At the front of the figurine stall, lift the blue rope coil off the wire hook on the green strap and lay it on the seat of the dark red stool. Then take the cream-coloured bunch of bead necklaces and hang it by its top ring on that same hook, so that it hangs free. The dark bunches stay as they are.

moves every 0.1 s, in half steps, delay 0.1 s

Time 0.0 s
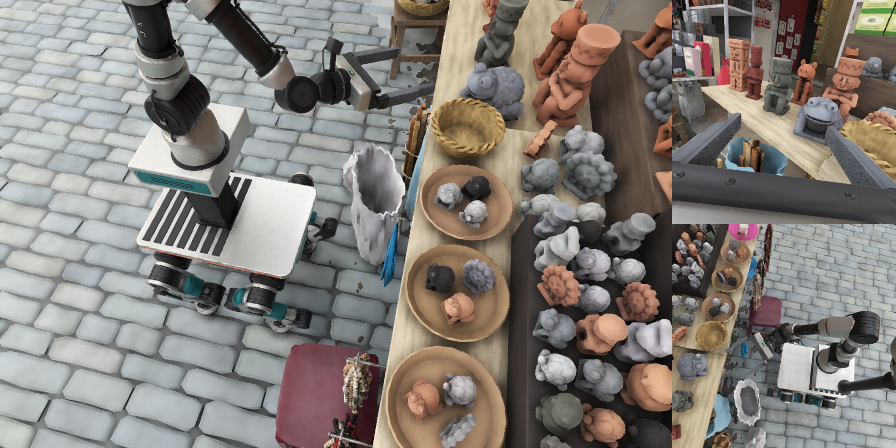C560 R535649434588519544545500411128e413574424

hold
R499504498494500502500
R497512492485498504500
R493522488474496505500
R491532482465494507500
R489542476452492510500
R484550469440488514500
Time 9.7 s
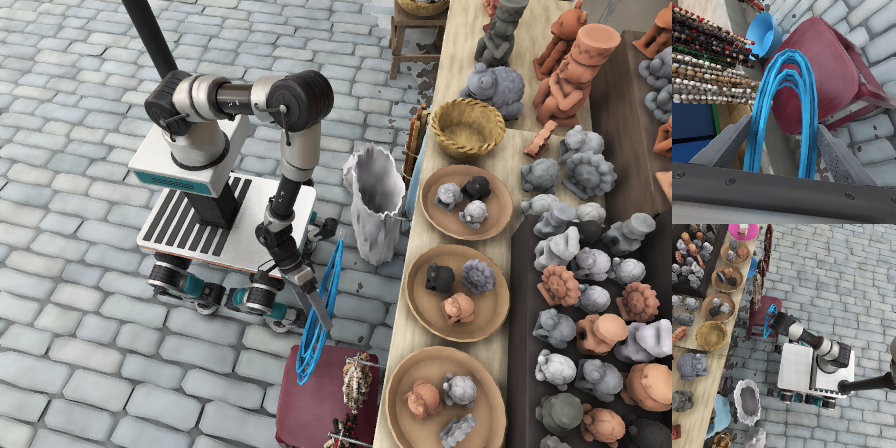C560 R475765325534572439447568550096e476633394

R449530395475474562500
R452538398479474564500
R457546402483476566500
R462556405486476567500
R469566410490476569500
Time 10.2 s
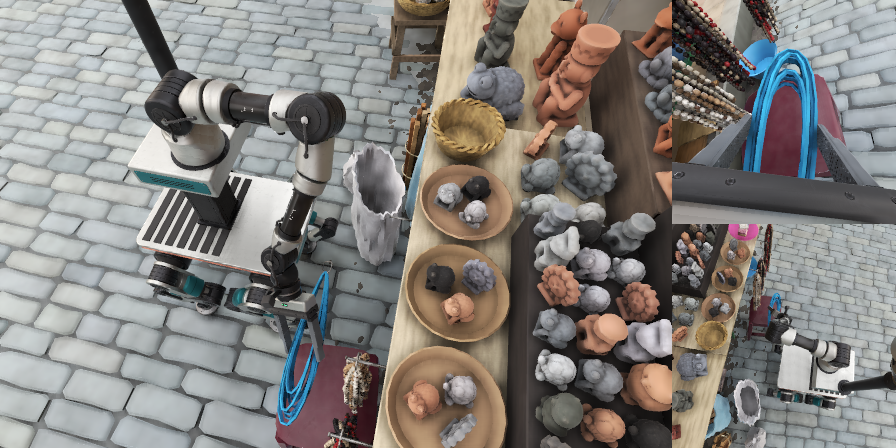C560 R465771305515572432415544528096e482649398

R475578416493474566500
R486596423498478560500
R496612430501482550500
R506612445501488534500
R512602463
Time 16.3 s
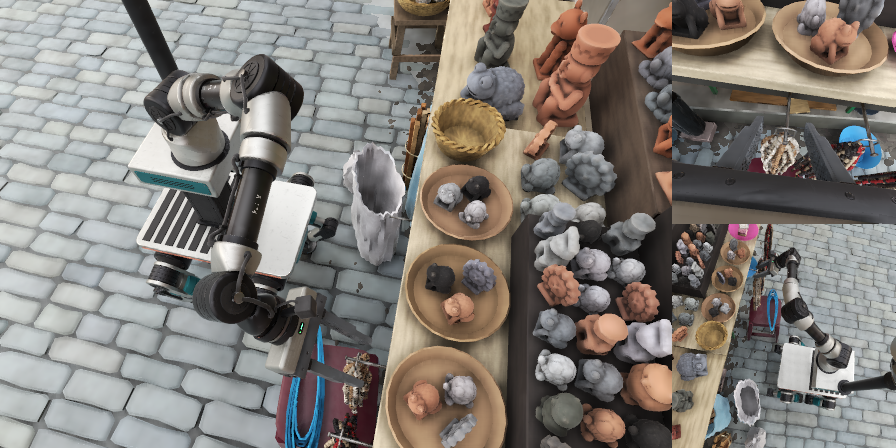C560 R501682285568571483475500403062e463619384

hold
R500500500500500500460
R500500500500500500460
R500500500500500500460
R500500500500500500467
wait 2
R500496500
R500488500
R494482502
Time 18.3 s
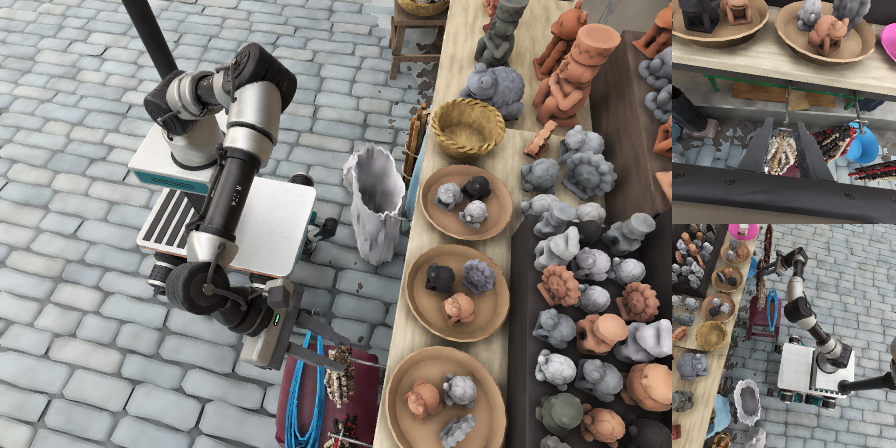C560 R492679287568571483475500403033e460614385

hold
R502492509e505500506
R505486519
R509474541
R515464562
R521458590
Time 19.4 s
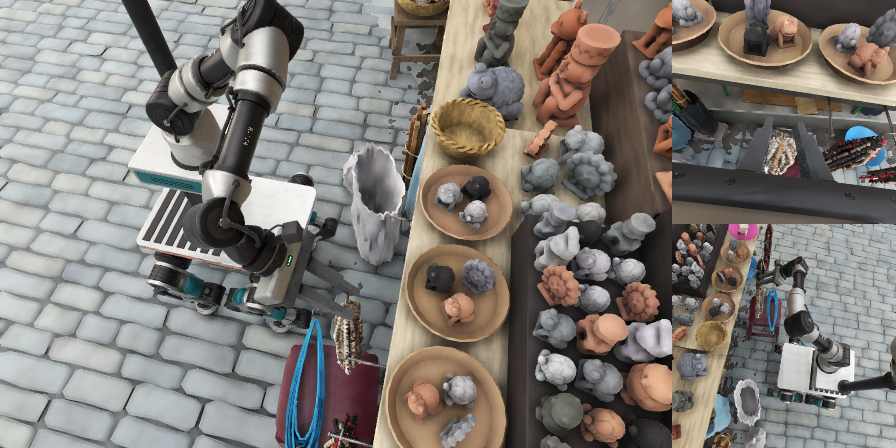C560 R498672311569570482475499403033e464604409

R530556644
R529568639
R530578634
R529586629e508518602
R529592626502500503500
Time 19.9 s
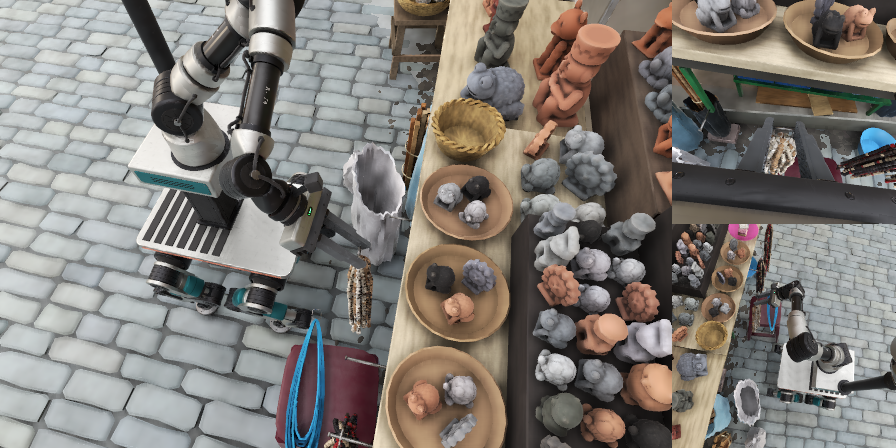C560 R505682338570569482475499403033e464602433

R527596623
R527598620
R528600618e508544585
R528600615e509550584
R527598610e508554582
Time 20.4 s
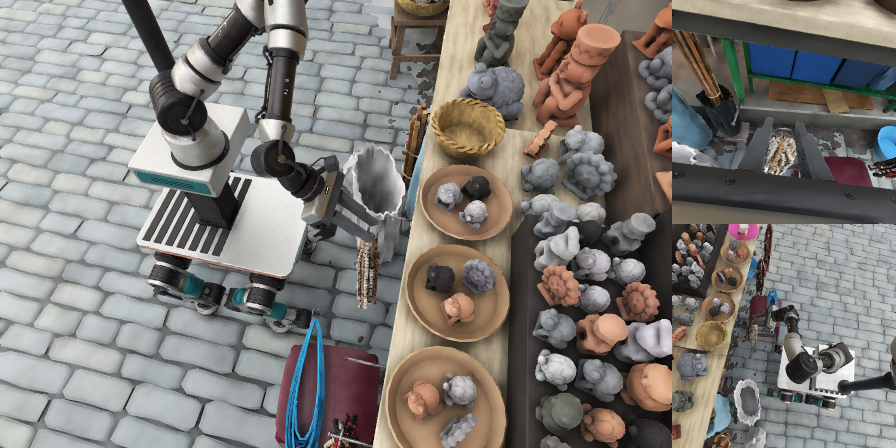C560 R511701362570569481475499403033e466608451

R525586597e503550573
R521574582
R515554562
R510536543
R507520525
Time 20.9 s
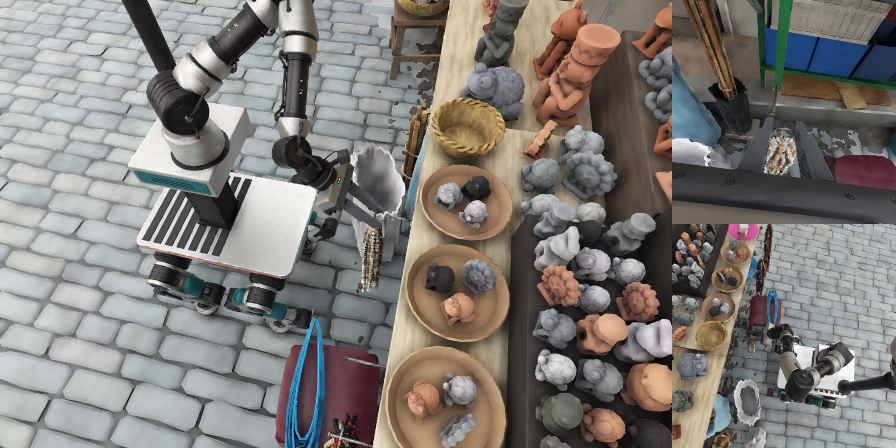C560 R516717380569570482475500403033e468618465

R501508512
hold
hold
hold
R510498500
R523498500
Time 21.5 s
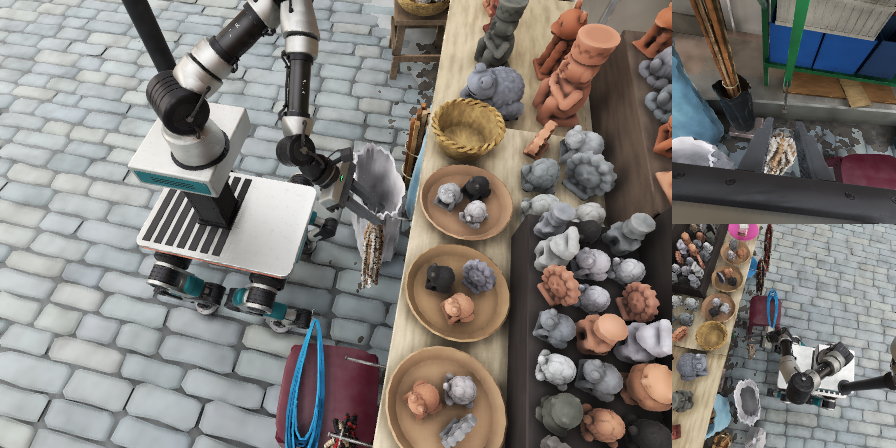C560 R517720383569570483475500403033e468620468

R536498497
R546498495
R550498489
R553498487
R547502489
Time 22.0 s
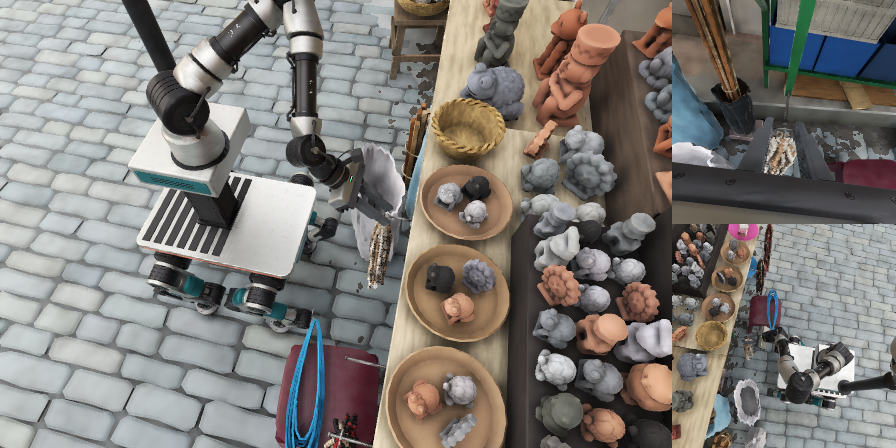C560 R524720382569571483476500403033e468620467

R539508492
R525516493
R512518496
R504514499
hold
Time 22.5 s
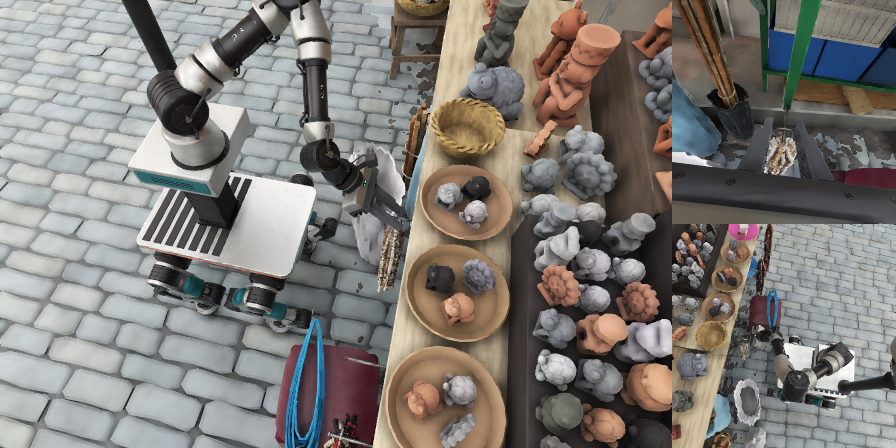C560 R531722380569570482475500403033e471623465

hold
hold
R500502500500500500537
hold
hold
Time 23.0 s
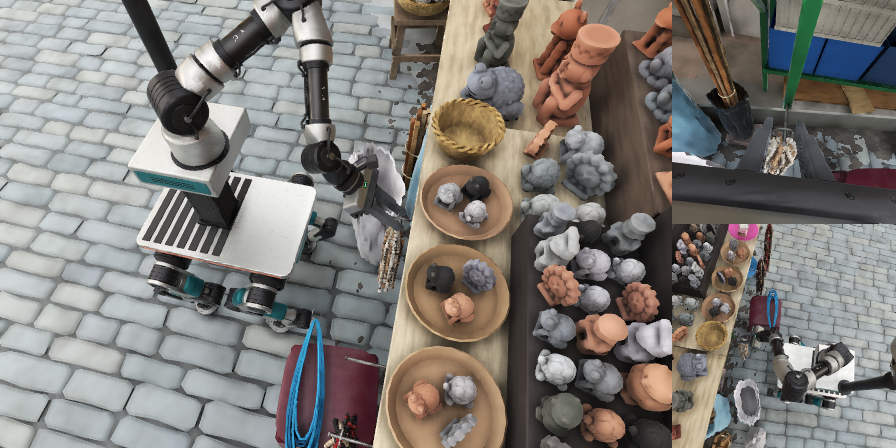C560 R531723380569570482475500403045e471624465

hold
R497500500
R488498501500500503500
R476496506502500506500e491490505
R454488513503500510500
R432482517505500516500
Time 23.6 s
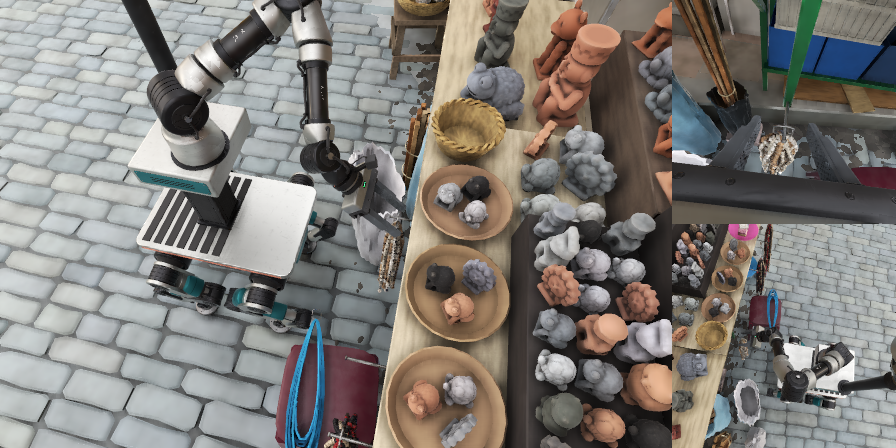C560 R530723381568571482475500403070e471623465

R412472523506500524500
R397466524507500532500e435414505
R398462526510500535500e428412502
R406462522510500535500e431422503
R427468516508500529500
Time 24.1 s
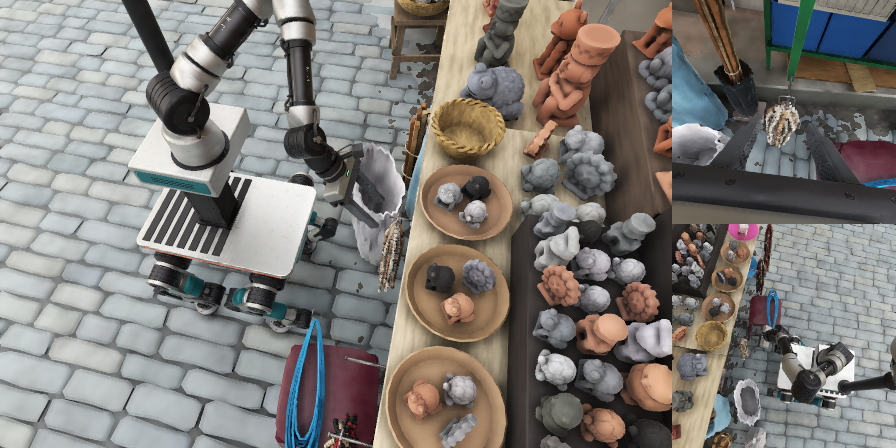C560 R514718385557581486475500403070e462611467

R447478510504500522500
R469486506
R484494502
hold
hold
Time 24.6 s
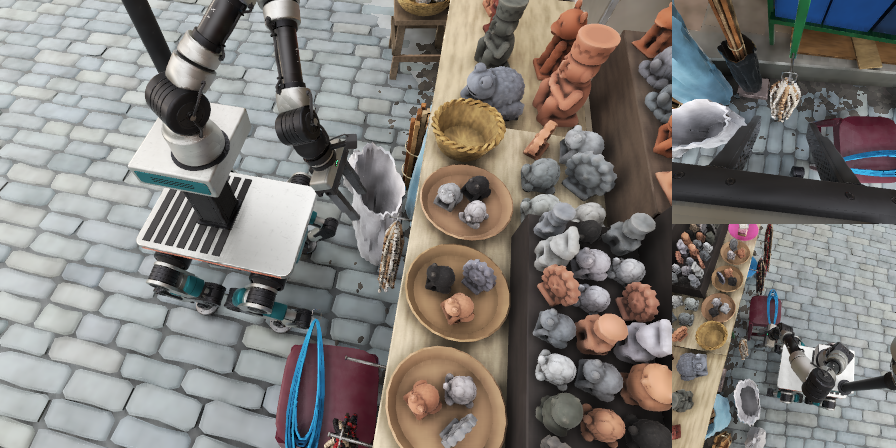C560 R504714387545589489476500403070e454603467

hold
hold
hold
hold
hold
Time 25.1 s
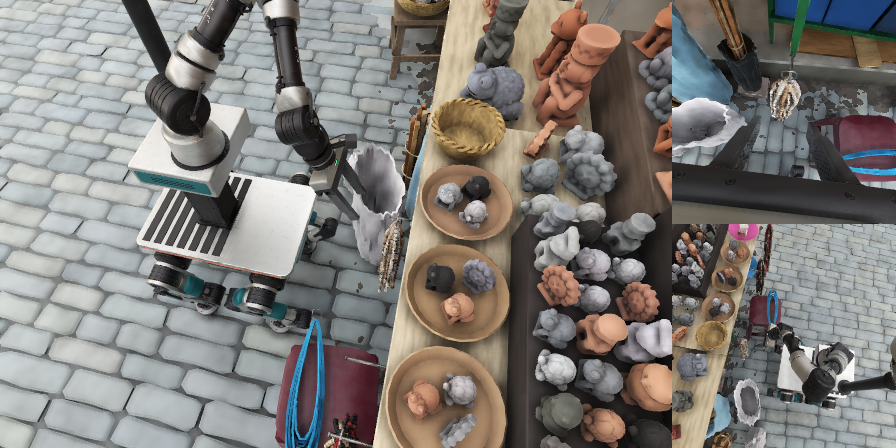C560 R503714387545589489475500403070e454603467

hold
hold
hold
hold
hold
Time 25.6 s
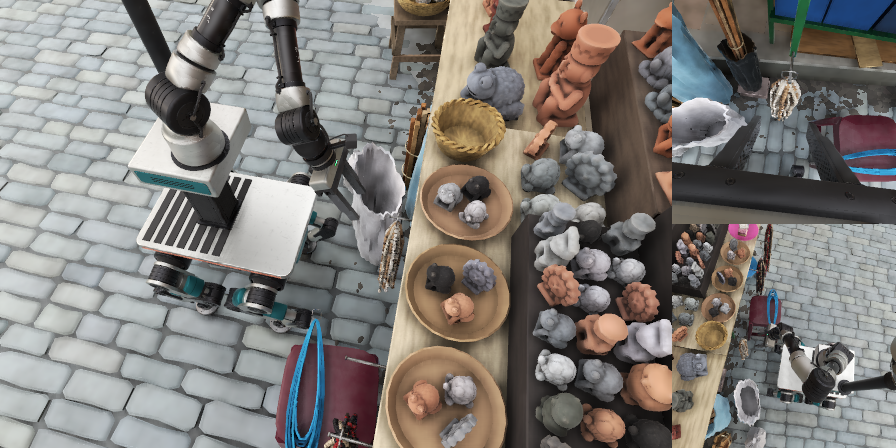C560 R503714387545589489475500403070e454603467

done
